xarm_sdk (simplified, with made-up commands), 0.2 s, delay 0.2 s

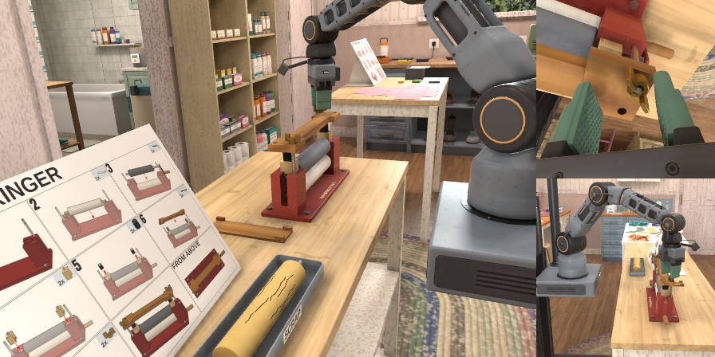R 501 -301 202, 1 0 -100, 50 -86 0, 46. Base. Camera 145 838 420, 40 -85 -34, -91 -40 -6
arm.set_servo_cartesian([501.3, -300.9, 202.0, 180.0, -0.4, 30.1])
arm.set_gripper_position(414)
base.move(0.0, 0.0, 0.0)

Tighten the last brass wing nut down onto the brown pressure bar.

arm.set_servo_cartesian([506.1, -308.4, 201.1, 180.1, -0.2, 30.0])
